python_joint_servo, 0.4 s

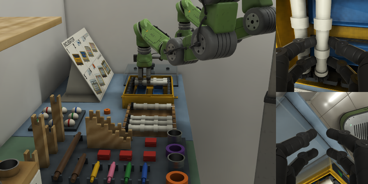R joints 32 -32 87 58 120 147 -77, 392 -391 962, 0 0 -100, -97 24 0, 14, tips 18 -15 147, 18 15 147, -18 15 146, -18 -15 146. L joints -37 5 54 44 42 -113 8, 486 -137 899, 8 -17 -98, -39 90 -19, 14, tips 19 15 146, 18 -15 146, -18 -15 146, -18 15 146. Torso joints 756. Base. Camera -149 1117 1363, 44 -83 -34, -88 -47 -2
right.servo_j([0.553, -0.558, 1.513, 1.005, 2.100, 2.568, -1.351])
right.gripper.move(0.014)
right.move_thumb(0.018, -0.015, 0.147)
right.move_index(0.018, 0.015, 0.147)
right.move_middle(-0.018, 0.015, 0.146)
right.move_ring(-0.018, -0.015, 0.146)
left.servo_j([-0.645, 0.081, 0.935, 0.771, 0.742, -1.976, 0.145])
left.gripper.move(0.014)
left.move_thumb(0.019, 0.015, 0.146)
left.move_index(0.018, -0.015, 0.146)
left.move_middle(-0.018, -0.015, 0.146)
left.move_ring(-0.018, 0.015, 0.146)
torso.move(0.756)
base.move(0.000, 0.000, 0.000)

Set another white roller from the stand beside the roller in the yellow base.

left.servo_j([-0.645, 0.082, 0.932, 0.770, 0.740, -1.973, 0.144])
left.gripper.move(0.020)
left.move_thumb(0.019, 0.017, 0.146)
left.move_index(0.018, -0.018, 0.146)
left.move_middle(-0.018, -0.017, 0.146)
left.move_ring(-0.018, 0.017, 0.146)
